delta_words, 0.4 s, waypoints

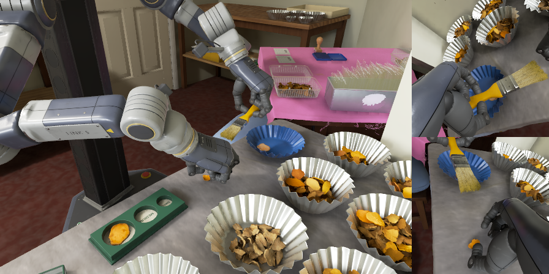R 6 390 503, -2 95 31, 99 -1 12, 16, tips 17 24 106, 17 68 107, 7 44 74, -10 40 66, -21 39 59. L 107 319 635, 1 100 1, -80 0 60, 4, tips 17 -33 107, 18 -58 108, 6 -45 62, -10 -43 56, -22 -42 51. Base. Camera 405, -1 51 86, 100 2 0

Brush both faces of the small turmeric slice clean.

R left 7 up 4 near 4 tipnear 14 ccw 4 tipright 2 close 2t500502500i499500501m500500501r500500501l500500501 L up 1 away 1 tipnear 1 tipleft 1 close 4t502493497i501507497m500501501r500500500l501501501
